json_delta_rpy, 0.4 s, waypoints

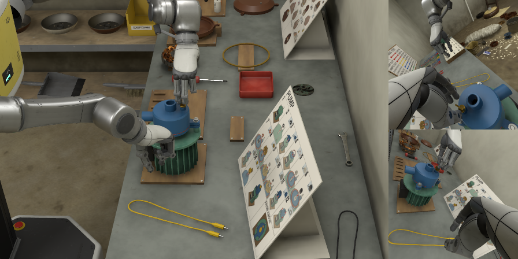R 582 -328 225, 0 0 -100, 71 70 0, 9, tips 16 32 134, 17 69 136, 7 47 81, -11 44 71. L 631 -49 246, 0 0 -100, -3 100 0, 22, tips 15 -32 134, 26 -69 135, 7 -70 135, -11 -43 71. Base. Camera 798 -1569 1246, -7 80 -59, 100 6 -4

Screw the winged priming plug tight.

{"right": {"position": {"x": -0.4, "y": 0.2, "z": 0.4}, "thumb": {"thumb_x": -0.1, "thumb_y": 0.2, "thumb_z": 0.0}, "index": {"index_x": -0.1, "index_y": -0.1, "index_z": 0.0}, "middle": {"middle_x": 0.0, "middle_y": 0.0, "middle_z": 0.1}, "ring": {"ring_x": 0.0, "ring_y": 0.1, "ring_z": -0.6}}, "left": {"position": {"x": 0.2, "y": 1.0, "z": -0.3}, "rotation": {"roll": 0.0, "pitch": 0.0, "yaw": 12.4}, "grip": 0.18, "thumb": {"thumb_x": -0.2, "thumb_y": -1.0, "thumb_z": 0.0}, "index": {"index_x": 0.0, "index_y": 1.0, "index_z": 0.0}, "middle": {"middle_x": 0.0, "middle_y": 1.0, "middle_z": 0.0}, "ring": {"ring_x": 0.0, "ring_y": 0.0, "ring_z": 0.1}}, "base": {"forward": 0.1, "left": 0.1, "turn_left": 0.0}}
